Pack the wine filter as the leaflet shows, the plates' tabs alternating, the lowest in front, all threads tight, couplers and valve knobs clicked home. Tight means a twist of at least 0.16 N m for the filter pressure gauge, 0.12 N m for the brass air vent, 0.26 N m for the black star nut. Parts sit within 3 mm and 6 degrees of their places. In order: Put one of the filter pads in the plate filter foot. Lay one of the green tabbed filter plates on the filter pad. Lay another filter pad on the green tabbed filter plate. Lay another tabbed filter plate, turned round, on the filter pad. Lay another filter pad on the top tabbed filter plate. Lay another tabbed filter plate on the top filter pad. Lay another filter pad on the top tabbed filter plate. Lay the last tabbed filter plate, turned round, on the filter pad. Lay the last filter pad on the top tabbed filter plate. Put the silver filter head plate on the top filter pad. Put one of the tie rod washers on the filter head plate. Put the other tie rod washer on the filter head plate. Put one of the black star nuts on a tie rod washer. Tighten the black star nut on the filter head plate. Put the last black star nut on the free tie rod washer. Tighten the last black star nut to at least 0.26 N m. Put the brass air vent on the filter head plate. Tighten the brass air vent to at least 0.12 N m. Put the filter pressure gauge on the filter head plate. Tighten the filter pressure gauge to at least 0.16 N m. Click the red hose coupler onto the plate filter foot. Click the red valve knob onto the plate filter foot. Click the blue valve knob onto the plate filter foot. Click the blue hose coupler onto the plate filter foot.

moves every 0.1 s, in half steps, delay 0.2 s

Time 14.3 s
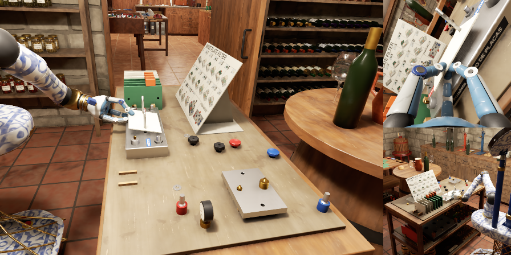C527 R447602464597521489478597493000t500491645i505504646m495504645e381536409

Rt500517490i479487484m521487484
Rt500499500i499500500m501500500
Ri501500500m499500500
Rt500499499i501501499m499501499
Rt500499499i501500499m499500499
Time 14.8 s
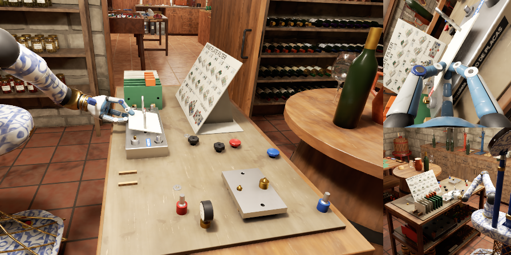C527 R447602464597521489478597493001t500489646i506505647m494505646e381536409

Rt500499499i501501499m498501499
Rt500497500i502501500m498501500
Rm498501500
Rt500499500
Rt500502500
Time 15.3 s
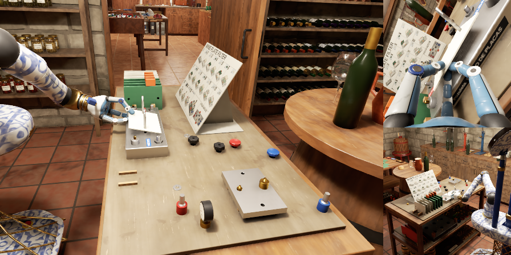C527 R447602464597521489478597493007t500486646i508506646m492506645e381536409

R493498500t500502500
R477494502
R465490503
R462488503
R471486511497496502500
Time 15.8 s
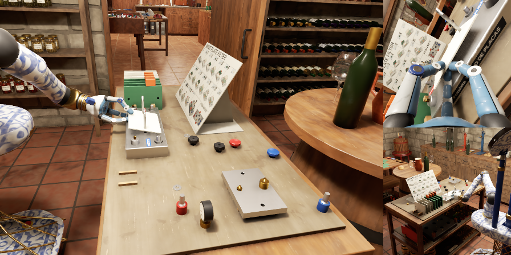C527 R445601464597521489478597494008t500487646i509507646m491507645e381535409

R486480528490488507500i502501500m499501500
R498468548481478514500t500499500i504501500m497501500
R508456568471466521500t500498501m497501501
R513446588466456528500
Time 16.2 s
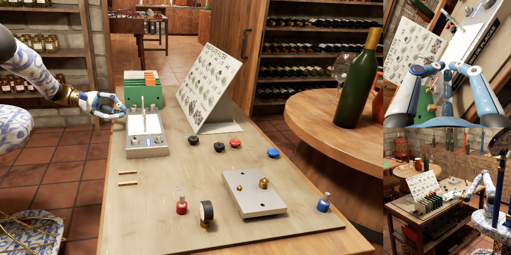C527 R439598467597523492476597490008t500487646i509507646m490507645e380531410

R515440601459450532500m498500501
R515436611456446535500t500499500
R516436615456444535500
R514440609461448534500
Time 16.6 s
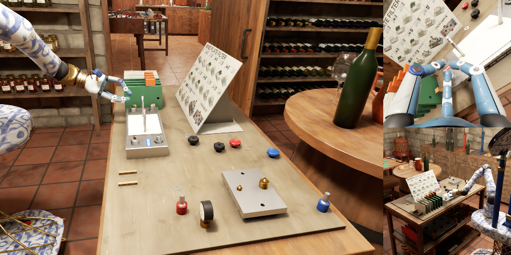C527 R441589484591540510467585459013t500485647i513508646m487508646e369511418

R515446598467454529500
R518448591472460523500e496486558
R520450595468458524500e559536516
R521454606460452530500e605574517
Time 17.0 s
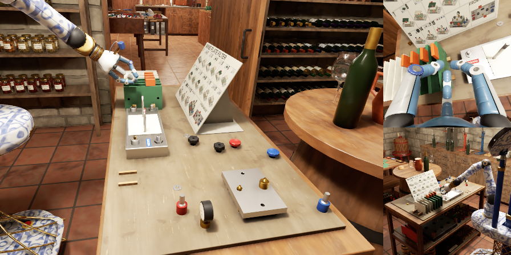C527 R444578506573565523470560425014t500485646i513508646m487508646e357494437

R520464612456448535500
R518474609456448535500
R516488585457450532500
R514500557460454527500
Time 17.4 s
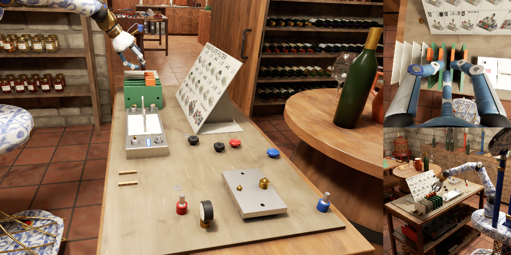C527 R447569528550584523488532406014t500485646i513508646m487507646e374506445

R513508530468464521500
R510510513476476515500
R507516502486486508500
R507526500
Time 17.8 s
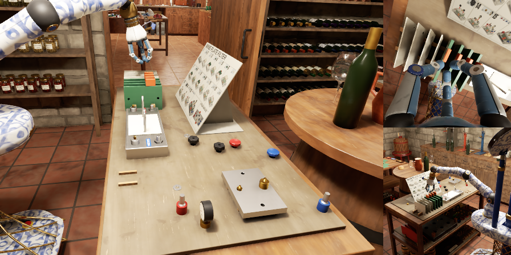C527 R449568541524597510516506402014t500485646i513508646m487507646e383523473

R508522497
R506512498
R502502499499500498500
hold
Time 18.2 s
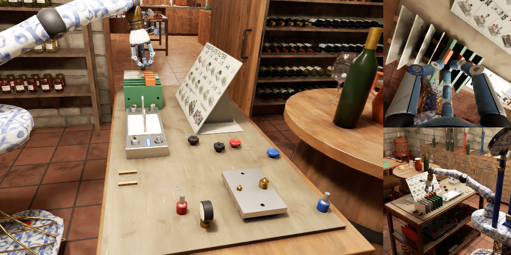C527 R450573541519598505522501403014t500485646i513508646m487507646e384529480

hold
hold
R509514498t500496500i504502500m497502500
R513530498500502500500t500493500i507504500m494504500
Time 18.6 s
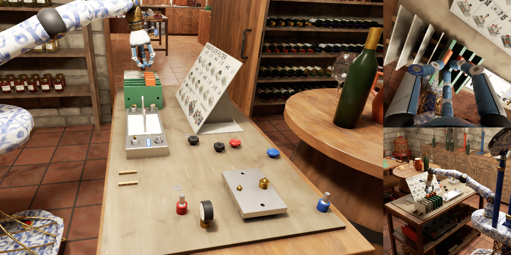C527 R450573541520598505522500403014t500485646i513508646m487507646e384529480

R514538499
R512534499
R507530500
R506526501
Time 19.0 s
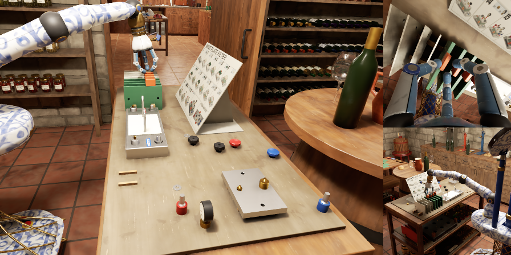C527 R452579541520598504522500402027t500478646i519511646m482511646e385531480

R503516500
hold
hold
hold
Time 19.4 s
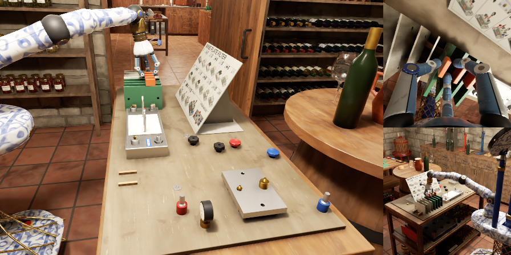C527 R454584541520598504522500402029t500478646i520512646m481511646e386534479

hold
Rt500502500i499499500m502499500
Rt500505500i497498500m504498500
hold
Rt500505500i497498500m504497500
Rt500505500i496498500m504497500
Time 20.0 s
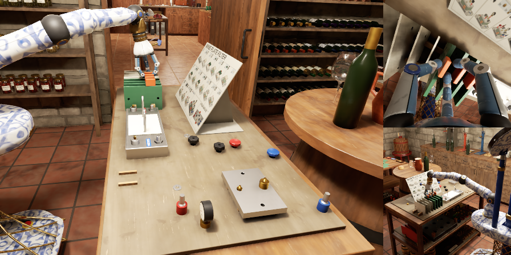C527 R454584541520598505522500402024t500481646i518511646m483510647e386533479

Rt500505500m504497500
Rt500501500i496498500m501500500
Rt500499499i496497500
Ri496497500m499500499
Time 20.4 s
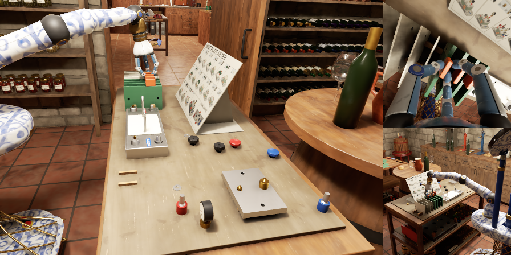C527 R453584541520598505522500402016t500485647i515509647m486508647e386533479

Ri496497500
Ri495497500
Rt500500501i495497499
Ri495496499
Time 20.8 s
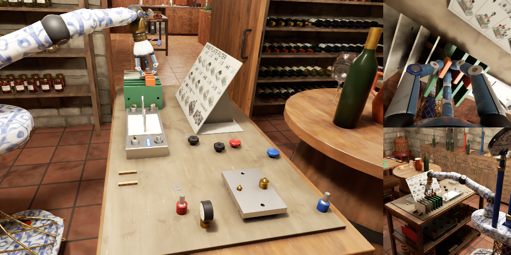C527 R454584541520598505522500402015t500483646i511507647m486508646e386533479

Ri494496499
Rt500501499
Rt500515493i485490489m515491492
Rt500527484i472482473m529483478
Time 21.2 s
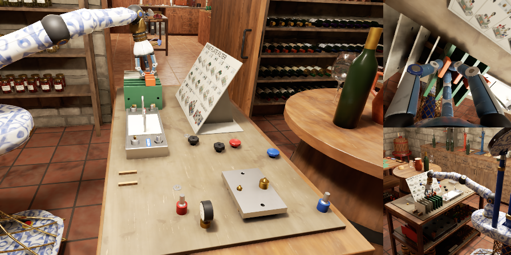C527 R454584541520598505522500402013t500482648i507505648m485509646e386533479

Rt500535475i465477458m536479465
Rt500533476i467477461m531481469
Rt500533477i468477463e505508496
Ri467477462e508516494
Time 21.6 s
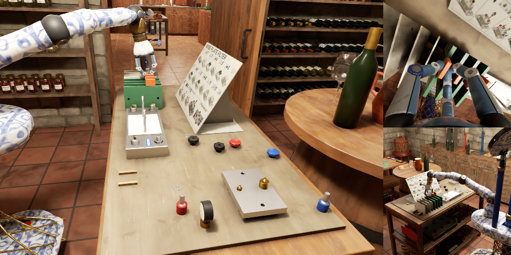C527 R454584541520598505522500402003t500486646i502505645m493505642e386534479

Re509520496
R500496500m530481470e508520497
R496478501e500504503
R494456499e489486508
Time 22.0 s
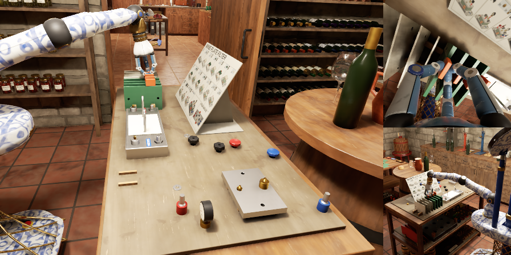C527 R454584541520598505522500402003t500486645i502505645m493506642e388536478

R490436497502502499500
R490424497503502498500
R494406489512502496500
R500390480524500495500m531481470
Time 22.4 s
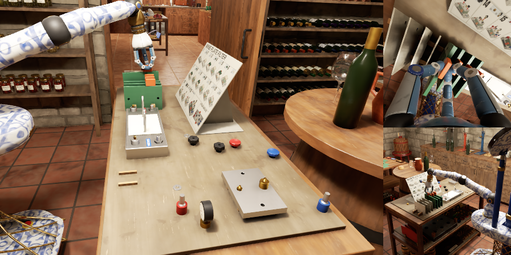C527 R452574541521598505521501402003t500486645i502506645m493506643e386534479

R510390460540496493500
R519402441552492494500
R523428413562496494500
R519452391569502496500
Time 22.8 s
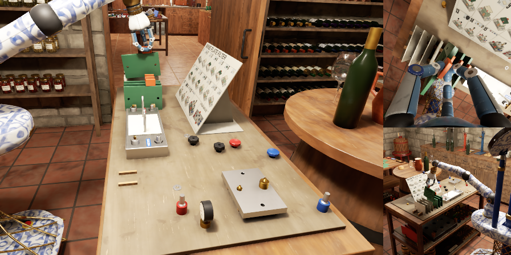C527 R453553536525593525523520405003t500486645i502506645m492506643e385525469

R509480371569516496500
R501502360565528497500
R490522358558540497500
R483534363550548498500
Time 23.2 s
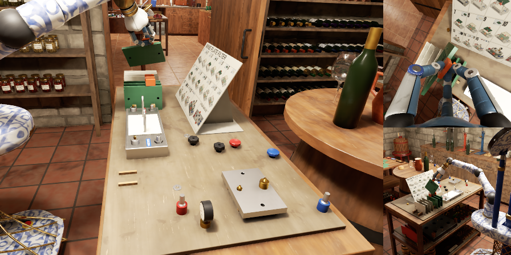C527 R457545515532572562520559421003t500486645i502506645m493506643e385527427

R475544369542554496500e379518363
R473550376536558495500e368486399
R474544400528550494500e383456442
R476538431521538495500e412452475
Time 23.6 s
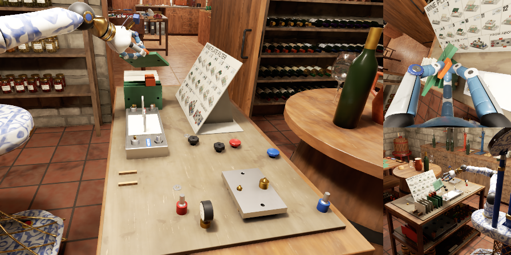C527 R454552486558548565497582442003t500486645i502506645m493506643e365534391

R478536447516530495500e447508469
R480538445515532494500e478594447
R479546428520544487500e490676436
R478554417526556481500
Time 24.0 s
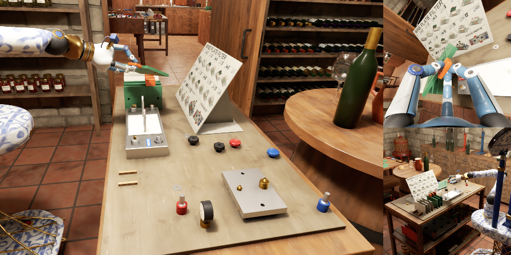C527 R450560471577536553487589457003t500486645i502506645m493506643e346529381

R475558416531562475500
R477558428533560473500e490702507
R482552449532550476500e497646522
R489544468527538480500e506592525
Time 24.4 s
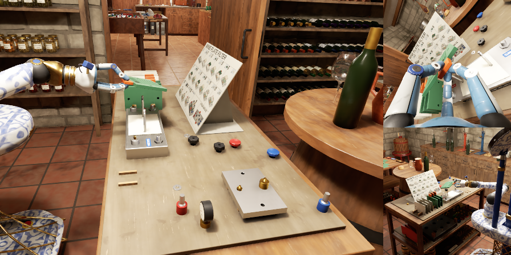C527 R445571454596516524489597480003t500486645i502506645m493506642e343569371

R497538485519526486500e511552519
R499532496511514492500e511528514
R500518500e506512508
R500508500e504504505
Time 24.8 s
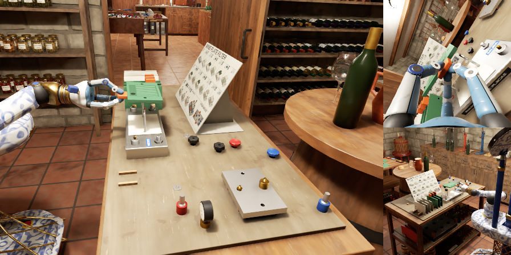C527 R443579447600501503499600499003t500486645i502506645m493506642e342591374

R502502499500502500500e504502502
Re503502500
hold
R500502500499500498500
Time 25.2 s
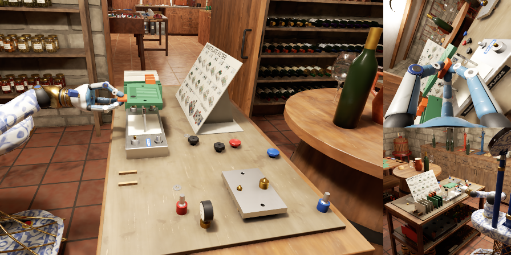C527 R443580447600500501500600500003t500486645i502506645m493506642e343592375

R499518498494500492500e492502499
R496532495492500486500e485502496
R498534497494500489500e492496496
R499526498496500495500e499494498
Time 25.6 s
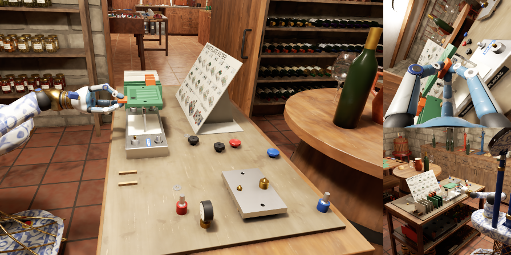C527 R443583447600497501503600497003t500486645i502506645m493506642e342592375

R500518500e503488498
R500514500e506486498
R500516500e506486498
R500524500501500502500e509484498
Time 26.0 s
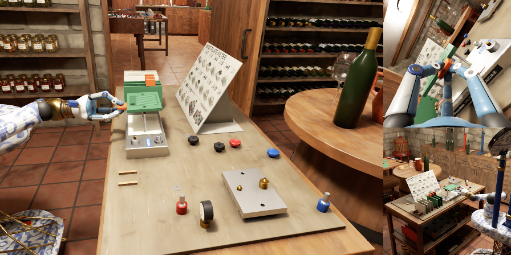C527 R443588446600493501507600495003t500486645i502506645m493506642e341591374

R500544500501500504500e508492501
R500560500499500506500e512492503
R500560500499500506500e515490504
R500552500e512494503
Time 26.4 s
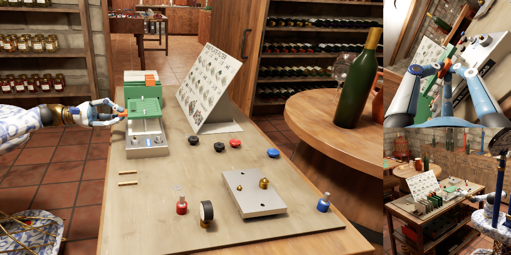C527 R443595446600495501505600495003t500486645i502506645m493506642e343588374

R500538500500500503500e506506505
R500524500
R500510500
hold
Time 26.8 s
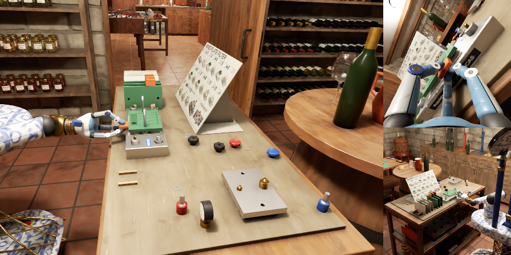C527 R443605446600498501503600494003t500486645i502506645m493506642e345588375

hold
Rt500517491i481486484m517489488
Rt500501500i499500500m501500500
Rt500499500i501500500m499500500
Rt500499500i501501500m499501500
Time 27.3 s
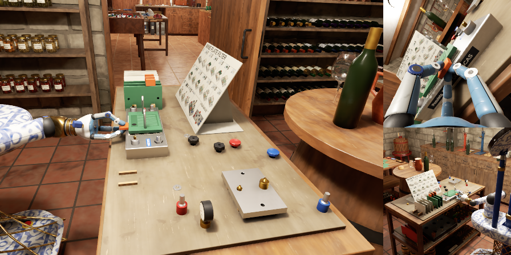C527 R443606446600498501502600494003t500486645i502506645m493506643e345588375

Rt500500499
Rm502499499
R502502499e516478501
Rt500501499i501501500e541434502
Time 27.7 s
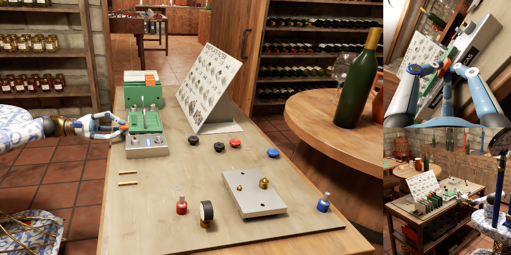C527 R443606446600498501502600494008t500483646i504506645m490507643e345589375

Rt500502499e560408510
Ri501502500e566396518
R501502502e569400529
Re568402542
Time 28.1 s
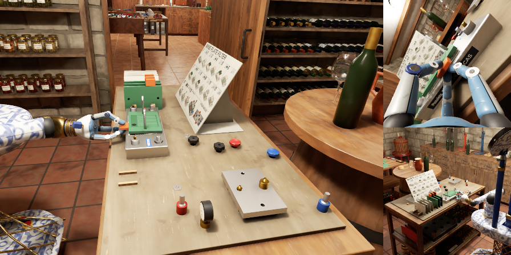C527 R443606446600497501503600494008t500482646i504506645m491506643e352578375

Rt500502498e565408551
Re561412559
Rt500502499i499499500m502499499e558416564
R490498500m503499499e537442547
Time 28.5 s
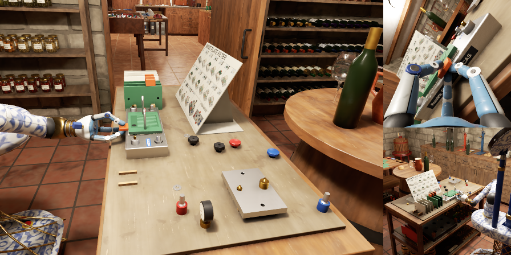C527 R443606446600497502503600495009t500483645i505508645m491507643e365558383

R476498501m503498499e515478524
R464500502e500498500
R464496505497498500500
R473484517495486496500i499499499m502498499
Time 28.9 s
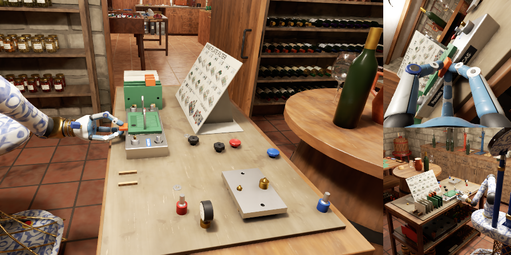C527 R441606446600497502503600495009t500484645i505508646m492507643e372546392

R487470537490472493500t500499501i506502500m497501501
R495454561482458489500t500499502i508502501m495502503
R495444581473446483500t500499502m494502503
R494438599466442481500t500499501
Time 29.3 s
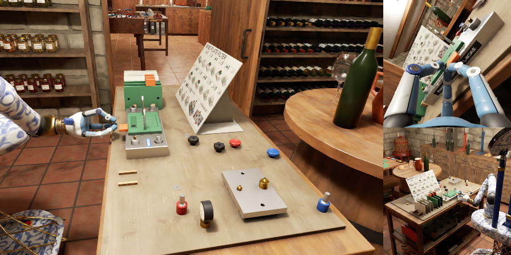C527 R435602450599495511506599491007t500485645i507507645m492506643e371542392

R494440609459444481500i502500500m497501501
R494444616454450484500e495402578
R492448620450458487500i501500500e489398593
R493452625447466489500e477398604
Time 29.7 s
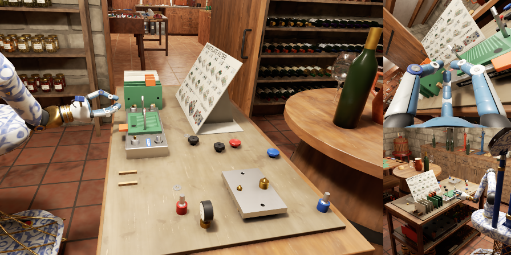C527 R433590471587491549525593474016t500484647i513509646m486508646e370526401

R491458626445474493500e462398613
R491462629443482500500
R489468630442488506500e427406636
R490472632441494511500e417422633
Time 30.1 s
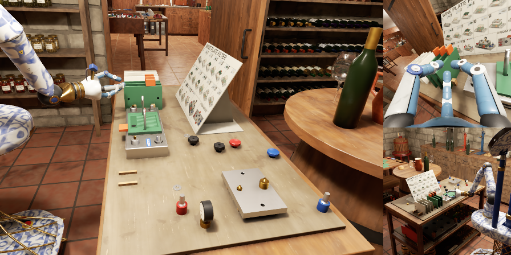C527 R431581497571507570541576450017t500483647i514509646m486508646e365505422

R492474630439498515500e417442623
R488480606450500517500e436466592
R488488568468502514500
R495494541481504511500
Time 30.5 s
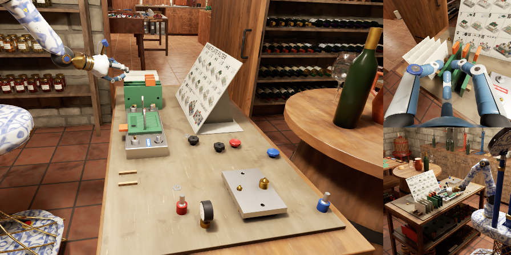C527 R430577524566540564541552425017t500483647i514509646m485508646e351489448

R498496534483502510500
R498498534483502510500
R498498534483502507500
R498498534483502507500
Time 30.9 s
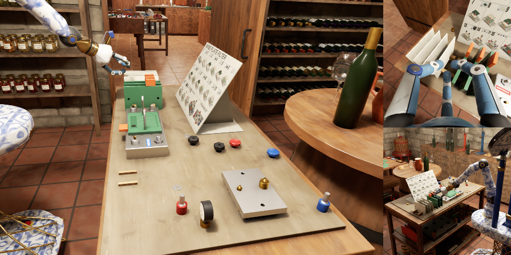C527 R428575535563556554536541416017t500483647i514509646m485508646e344487459

R497498537484502509500
R498496544483502510500
R497496547480502513500
R497496550477504512500e471526586
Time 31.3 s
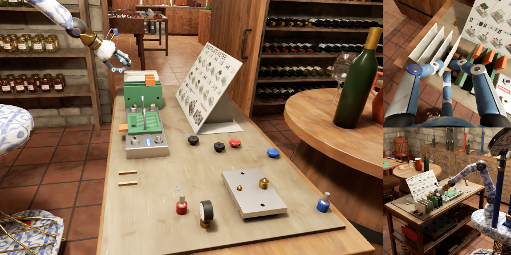C527 R427575542559566547533533412017t500483647i514509646m485508646e338488472

R498498548478504514500e486532575
R500498547478504514500e497538570
R498500561474504519500e511552576
R498504578467506527500
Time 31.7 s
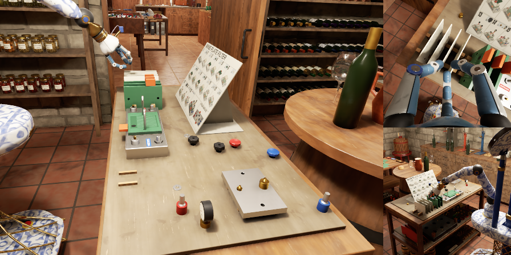C527 R427575552553577535529523407017t500483647i514509646m485508646e332493489

R499510586465506531500
R501514572473504527500
R501518549483502520500
R505526524493500510500
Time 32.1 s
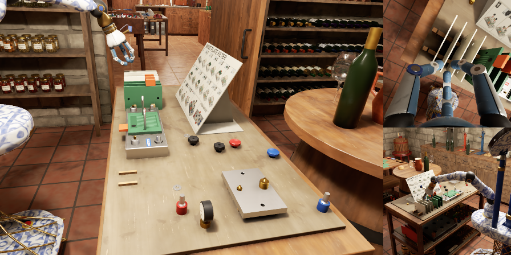C527 R426576567539591515523506403017t500483647i514509646m485508646e339508507

R509528508
hold
R502504499
R500500500
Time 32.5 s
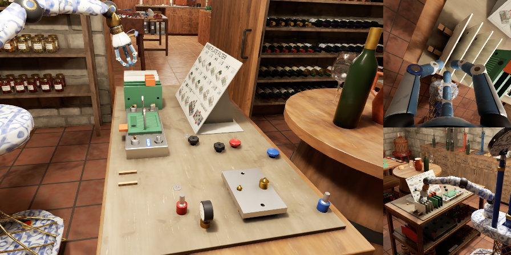C527 R426581573531595506521500402017t500483647i514509646m485508646e348521513

hold
R504504499t500496500i504502500m496502500
R512514496504500502500
R519526496507498502500
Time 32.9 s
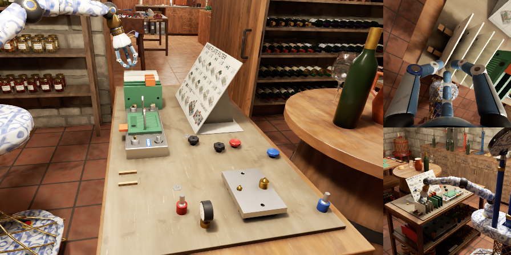C527 R427582573531595507522500402017t500483647i514509646m485508646e348521513

R519530499
R513530500
R510528503
R507524502
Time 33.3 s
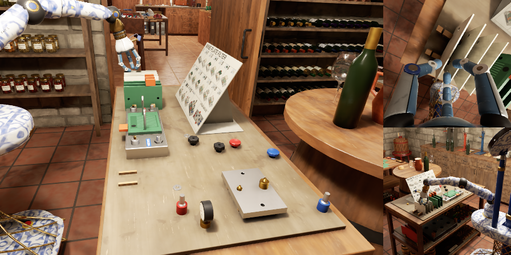C527 R430586573529595510522503403025t500479647i518511646m482510646e350523513

hold
R500502500
hold
hold
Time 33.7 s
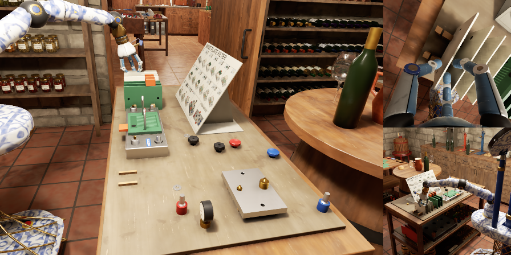C527 R431591573529595510522503403026t500479647i518511646m482510646e352525514

Rt500504500i497498500m503499500
Rt500505500i496498500m504498500
Rt500505500i496498500
Rt500505500i496498500m504498500
Rt500505500i496497500m504498500
